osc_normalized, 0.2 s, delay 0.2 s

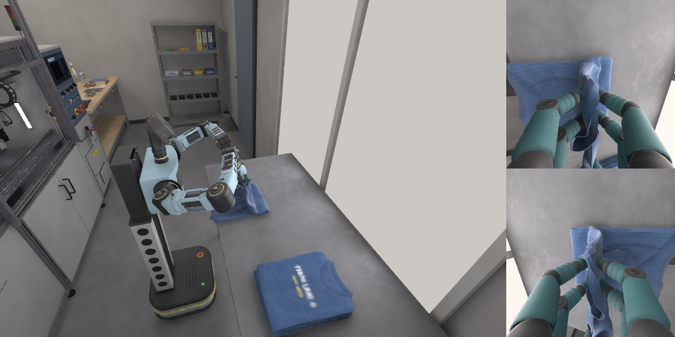R 455 -81 1027, 31 0 -95, -95 0 -31, 1, tips 18 -7 131, 19 11 131, -19 13 130, -19 -4 131. L 447 82 1027, 31 0 -95, 95 0 31, 1, tips 18 8 131, 19 -10 131, -19 -6 132, -19 11 131. Base. Camera 234 -1063 1810, 22 80 -56, 96 -26 1

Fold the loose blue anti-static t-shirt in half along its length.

[-0.090, -0.003, -0.034, 0.000, 0.000, 0.000, 1.00, 0.000, 0.000, 0.000, 0.000, 0.000, 0.000, 0.000, 0.000, 0.000, 0.000, 0.000, 0.000, -0.092, -0.004, -0.037, 0.000, 0.000, 0.000, 1.00, 0.000, 0.000, 0.000, 0.000, 0.000, 0.000, 0.000, 0.000, 0.000, 0.000, 0.000, 0.000, 0.000, 0.000, 0.000]
